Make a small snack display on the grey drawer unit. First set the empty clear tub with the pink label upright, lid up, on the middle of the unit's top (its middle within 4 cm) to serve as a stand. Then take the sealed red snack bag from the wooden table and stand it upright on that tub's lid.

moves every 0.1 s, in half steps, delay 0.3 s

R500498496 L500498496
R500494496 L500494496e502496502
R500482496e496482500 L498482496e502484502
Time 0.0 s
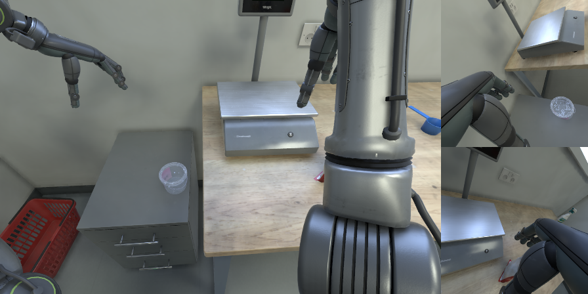C545 R550547343500600500565500576114t518487647i525624648m505625649r485625645l467623622e537553263 L416572375500600500435500424114t518513647i525376648m505376649r485375645l467377622e339559312

R499464494e498466500 L498464496e502468502
R499446494e492444497 L498444496e503442492
R499430494e485422490 L500430496e506416480
R501428494e485418490 L500428496e506414482
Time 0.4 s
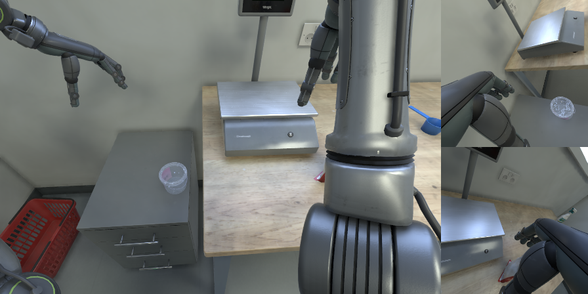C545 R551546343500600500565500576114t518487647i525624648m505625649r485625645l467623622e537552263 L416571375500600500435500424114t518513647i525376648m505376649r485375645l467377622e339558312

R501434494e490430495 L500432496e505428492
R500440496e496440500 L500438498e502442502
R500442498e498442502 L500440498e500444504
R500440498e496438500 L500438498e502442502
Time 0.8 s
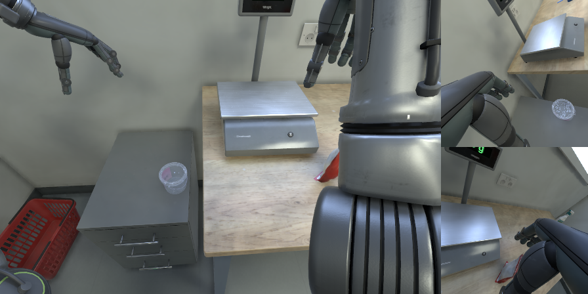C545 R550535343500600500565500576114t518487647i525624648m505625649r485625645l467623622e535542262 L416561375500600500435500424114t518513647i525376648m505376649r485375645l467377622e340547309

R501442494e500446504 L498442496e499450510
R501454494e507464509 L498454496e496474524
L500472496
hold
